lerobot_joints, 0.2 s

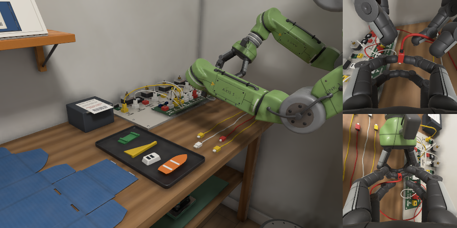R joints -8 -49 84 85 65 -110 40, 448 -26 151, 35 54 -77, 89 6 45, 38, tips 18 -31 147, 18 23 147, -18 21 146, -18 -18 147. L joints -1 -33 61 74 86 -95 31, 474 -17 84, 27 -83 -48, -95 -16 -26, 6, tips 18 12 130, 18 -10 130, -18 -6 132, -18 5 132. Torso joints 647. Base. Camera -28 831 416, 60 -69 -41, -75 -66 1
{"right_j1.pos": -7.6, "right_j2.pos": -49.4, "right_j3.pos": 84.1, "right_j4.pos": 84.7, "right_j5.pos": 64.8, "right_j6.pos": -110.5, "right_j7.pos": 39.8, "right_grip.pos": 30, "right_thumb_x.pos": 17.9, "right_thumb_y.pos": -31.4, "right_thumb_z.pos": 147.1, "right_index_x.pos": 18.4, "right_index_y.pos": 22.9, "right_index_z.pos": 146.7, "right_middle_x.pos": -18.4, "right_middle_y.pos": 21.0, "right_middle_z.pos": 146.3, "right_ring_x.pos": -18.4, "right_ring_y.pos": -17.7, "right_ring_z.pos": 146.6, "left_j1.pos": -1.0, "left_j2.pos": -32.8, "left_j3.pos": 60.8, "left_j4.pos": 73.7, "left_j5.pos": 86.1, "left_j6.pos": -95.3, "left_j7.pos": 31.3, "left_grip.pos": 5, "left_thumb_x.pos": 18.1, "left_thumb_y.pos": 11.5, "left_thumb_z.pos": 130.0, "left_index_x.pos": 18.4, "left_index_y.pos": -10.4, "left_index_z.pos": 130.2, "left_middle_x.pos": -18.4, "left_middle_y.pos": -6.3, "left_middle_z.pos": 131.7, "left_ring_x.pos": -18.4, "left_ring_y.pos": 4.8, "left_ring_z.pos": 131.7, "t1.pos": 647.1, "forward.pos": 0.0, "left.pos": 0.0, "turn_left.pos": 0.0}

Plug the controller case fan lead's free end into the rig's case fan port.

{"right_j1.pos": -8.4, "right_j2.pos": -48.6, "right_j3.pos": 80.8, "right_j4.pos": 85.4, "right_j5.pos": 63.1, "right_j6.pos": -105.6, "right_j7.pos": 37.0, "right_grip.pos": 31, "right_thumb_x.pos": 17.9, "right_thumb_y.pos": -31.4, "right_thumb_z.pos": 147.1, "right_index_x.pos": 18.4, "right_index_y.pos": 23.2, "right_index_z.pos": 146.8, "right_middle_x.pos": -18.4, "right_middle_y.pos": 21.3, "right_middle_z.pos": 146.4, "right_ring_x.pos": -18.4, "right_ring_y.pos": -17.6, "right_ring_z.pos": 146.6, "left_j1.pos": -1.0, "left_j2.pos": -32.8, "left_j3.pos": 60.7, "left_j4.pos": 73.8, "left_j5.pos": 86.0, "left_j6.pos": -95.3, "left_j7.pos": 31.3, "left_grip.pos": 0, "left_thumb_x.pos": 18.1, "left_thumb_y.pos": 8.8, "left_thumb_z.pos": 128.5, "left_index_x.pos": 18.4, "left_index_y.pos": -5.3, "left_index_z.pos": 127.8, "left_middle_x.pos": -18.4, "left_middle_y.pos": 1.8, "left_middle_z.pos": 127.4, "left_ring_x.pos": -18.4, "left_ring_y.pos": -3.2, "left_ring_z.pos": 127.3, "t1.pos": 647.3, "forward.pos": 0.0, "left.pos": 0.0, "turn_left.pos": 0.0}
